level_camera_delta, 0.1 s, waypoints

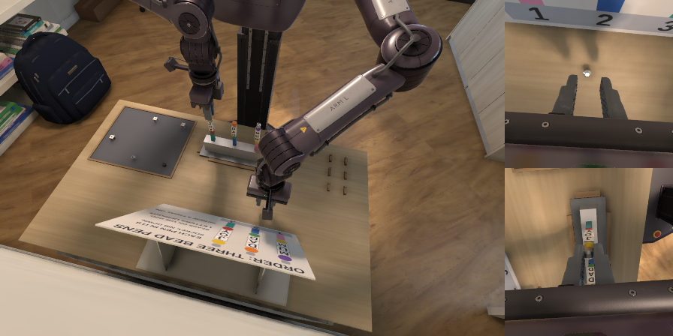R -98 538 497, 1 100 0, 20 0 98, 11. L 76 673 273, 0 100 0, -97 0 22, 28. Base. Camera 786, 5 86 50, 100 -5 0

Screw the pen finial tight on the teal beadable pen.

R500500500500577500489 L500500500 B500500500
